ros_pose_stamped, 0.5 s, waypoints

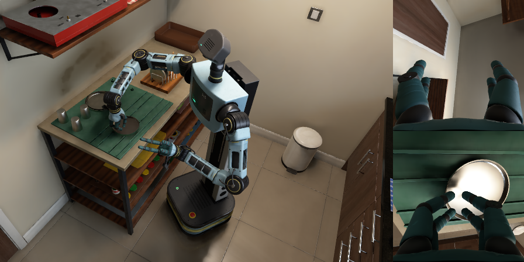R 470 -263 908, -11 -6 -99, -83 -55 12, 11, tips 19 -13 131, 19 14 131, -19 13 131, -19 -13 131. L 433 138 1148, 74 4 67, -45 77 45, 112, tips 19 66 131, 19 -66 131, -19 -66 131, -19 66 131. Base. Camera 747 931 2128, -39 -58 -72, -88 47 10
right_pose: {position: {x: 0.4697, y: -0.2633, z: 0.9078}, orientation: {x: 0.879, y: -0.472, z: -0.032, w: 0.054}}
right_gripper: {position: 0.0109}
right_thumb: {thumb_x: 0.0186, thumb_y: -0.0135, thumb_z: 0.1311}
right_index: {index_x: 0.0186, index_y: 0.0136, index_z: 0.1311}
right_middle: {middle_x: -0.0186, middle_y: 0.0133, middle_z: 0.1311}
right_ring: {ring_x: -0.0186, ring_y: -0.0132, ring_z: 0.1308}
left_pose: {position: {x: 0.4328, y: 0.1376, z: 1.1480}, orientation: {x: 0.122, y: 0.389, z: 0.318, w: 0.856}}
left_gripper: {position: 0.1117}
left_thumb: {thumb_x: 0.0186, thumb_y: 0.0661, thumb_z: 0.1311}
left_index: {index_x: 0.0186, index_y: -0.0661, index_z: 0.1310}
left_middle: {middle_x: -0.0186, middle_y: -0.0661, middle_z: 0.1310}
left_ring: {ring_x: -0.0186, ring_y: 0.0661, ring_z: 0.1310}
base: {forward: 0.0000, left: 0.0000, turn_left: 0.000}

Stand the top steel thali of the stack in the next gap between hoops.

right_pose: {position: {x: 0.4904, y: -0.2472, z: 0.9093}, orientation: {x: 0.877, y: -0.471, z: -0.043, w: 0.083}}
right_gripper: {position: 0.0111}
right_thumb: {thumb_x: 0.0186, thumb_y: -0.0131, thumb_z: 0.1313}
right_index: {index_x: 0.0186, index_y: 0.0138, index_z: 0.1314}
right_middle: {middle_x: -0.0186, middle_y: 0.0133, middle_z: 0.1314}
right_ring: {ring_x: -0.0186, ring_y: -0.0131, ring_z: 0.1316}
left_pose: {position: {x: 0.4322, y: 0.1383, z: 1.1482}, orientation: {x: 0.122, y: 0.388, z: 0.317, w: 0.857}}
left_index: {index_x: 0.0186, index_y: -0.0662, index_z: 0.1310}
left_middle: {middle_x: -0.0186, middle_y: -0.0662, middle_z: 0.1310}
left_ring: {ring_x: -0.0186, ring_y: 0.0662, ring_z: 0.1310}
base: {forward: -0.0002, left: 0.0001, turn_left: 0.000}
